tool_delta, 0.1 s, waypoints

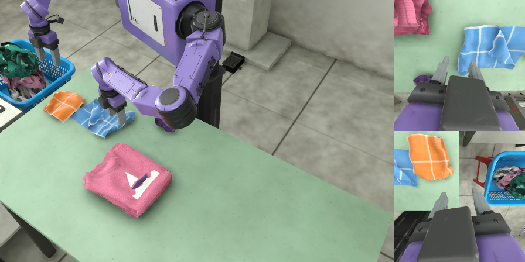R -575 892 1127, -5 100 -7, -92 -2 39, 60. L -291 962 890, 0 100 0, -68 0 73, 49. Base. Camera 1835, 0 76 65, 100 0 0

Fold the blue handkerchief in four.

R500500500500500501500 L496501504500500488500 B500500500
